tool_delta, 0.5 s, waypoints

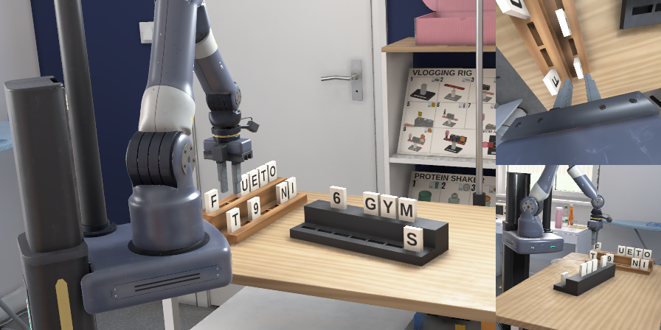R -80 541 1890, 0 100 -1, 85 0 -53, 26. Base. Camera 1472, -2 25 97, 100 7 0

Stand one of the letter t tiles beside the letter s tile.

R500500564500499500501 B500500500
